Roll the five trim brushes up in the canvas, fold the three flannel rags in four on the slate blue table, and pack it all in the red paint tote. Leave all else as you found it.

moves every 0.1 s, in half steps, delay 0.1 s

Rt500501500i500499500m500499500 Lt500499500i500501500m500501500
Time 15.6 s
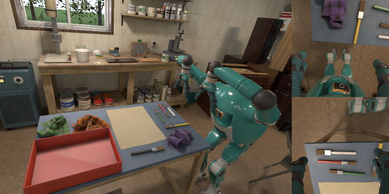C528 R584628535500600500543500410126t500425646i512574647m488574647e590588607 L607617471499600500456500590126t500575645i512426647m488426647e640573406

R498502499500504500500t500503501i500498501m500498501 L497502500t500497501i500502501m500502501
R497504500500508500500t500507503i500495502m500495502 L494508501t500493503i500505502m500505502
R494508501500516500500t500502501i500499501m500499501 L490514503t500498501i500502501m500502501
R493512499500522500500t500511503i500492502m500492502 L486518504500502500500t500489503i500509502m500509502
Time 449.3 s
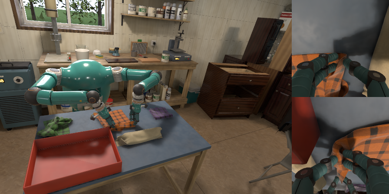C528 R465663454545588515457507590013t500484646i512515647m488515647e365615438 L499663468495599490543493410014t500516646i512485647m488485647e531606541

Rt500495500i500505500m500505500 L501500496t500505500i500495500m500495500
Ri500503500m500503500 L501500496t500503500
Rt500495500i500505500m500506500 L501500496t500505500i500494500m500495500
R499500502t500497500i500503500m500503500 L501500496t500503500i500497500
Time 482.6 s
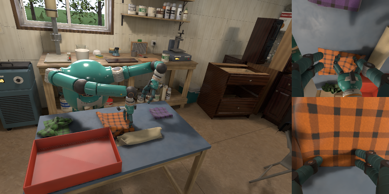C528 R488670475497600507462493592065t500455645i512538646m488537646e415611472 L515633498466593483544500410067t500543646i512459647m488459647e532597579

R498504503t500496500
R499506502497500500500t500499500
R499506502496500499500t500501500
R499506502496500499500t500502500e495494496
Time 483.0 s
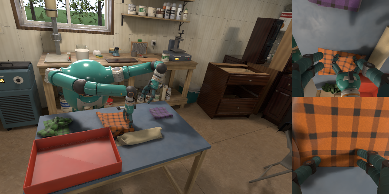C528 R487670476498600505462494592072t500452645i512541646m488541646e414610471 L515633498466593483544500410067t500543646i512459647m488459647e532597579

R500506500496500499500t500503500e494492498
R499506502496500499500t500504501
Rt500504501
R499504502500500500500t500503500i500498500m500499500
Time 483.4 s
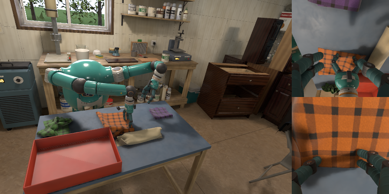C528 R487670476499600501462498592070t500454646i512541646m488541646e414609471 L515633498466593483544500410067t500543646i512459647m488459647e532597579

Rt500508500i500494500m500494500
Rt500514499i500489499m500489499
Rt500515498i500489499m500488499
Ri500492499m500491499
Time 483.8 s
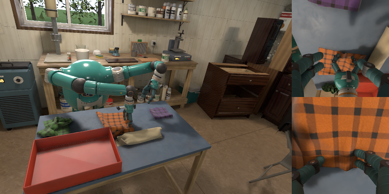C528 R487671476499600501462499592054t500463645i512534646m488534646e413609470 L515633498466593483544500410067t500543646i512459647m488459647e532597579

Rt500505500i500494500m500494500
hold
Rt500500501
Rm500498501
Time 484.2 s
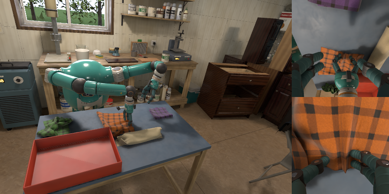C528 R487671476499600502462498592039t500470644i512526646m488527646e414609470 L515633498466593483544500410067t500543646i512459647m488459647e532597579

R500502497t500499501i500501501m500500501
R501502496i500502501m500501501
Rt500493501i500510501m500509501
R501504496t500495500i500506500m500505500
R501504496t500494500i500506500m500508500
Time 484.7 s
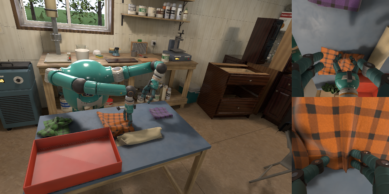C528 R488670476499600502462498592046t500467645i512531647m488530647e414609471 L515633498466593483544500410067t500543646i512459647m488459647e532597579

R501504496t500495500m500506500
Rm500506500
Rm500505500
hold
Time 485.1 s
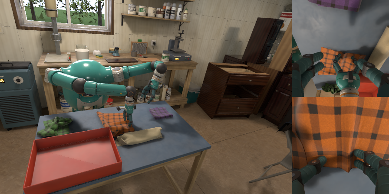C528 R488671475499600502462498593055t500463645i512535647m488536646e414609471 L515633498466593483544500410067t500543646i512459647m488459647e532597579

Rt500498501
Ri500499500m500502501
R501504498t500504500i500497500m500498500
R501504496t500513498i500490499m500490499
